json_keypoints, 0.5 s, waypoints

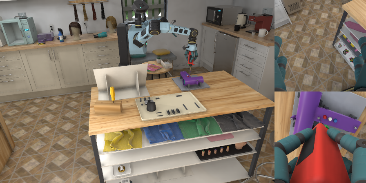R 507 -371 233, 0 1 -100, -55 84 1, 18, tips 19 -17 130, 19 17 130, -19 18 130, -19 -17 130. L 464 276 315, 75 -25 -61, -32 -95 0, 112, tips 19 66 131, 19 -66 131, -19 -66 131, -19 66 131. Base. Camera 222 -2000 793, -10 88 -46, 99 8 -6
{"right": {"points": [506.8, -372.3, 352.6, 517.6, -386.8, 232.5, 496.5, -354.7, 232.8], "thumb": [18.7, -17.3, 129.8], "index": [18.6, 17.3, 129.6], "middle": [-18.6, 17.7, 130.0], "ring": [-18.6, -17.4, 130.2]}, "left": {"points": [373.5, 306.2, 388.1, 443.1, 213.6, 315.2, 484.7, 338.6, 315.1], "thumb": [18.6, 66.0, 131.1], "index": [18.6, -66.1, 131.0], "middle": [-18.6, -66.1, 131.0], "ring": [-18.6, 66.1, 131.0]}, "base": [0.0, 0.0, 0.000]}

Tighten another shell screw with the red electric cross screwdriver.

{"right": {"points": [469.9, -262.1, 390.4, 475.9, -271.1, 270.3, 463.0, -251.5, 270.5], "thumb": [17.0, 7.1, 118.7], "index": [21.6, -22.6, 102.7], "middle": [-15.6, -23.1, 101.0], "ring": [-15.6, 23.8, 100.2]}, "left": {"points": [372.7, 307.1, 388.0, 442.4, 214.4, 315.3, 484.0, 339.3, 315.1], "thumb": [18.6, 66.1, 131.0], "ring": [-18.6, 66.2, 131.0]}}
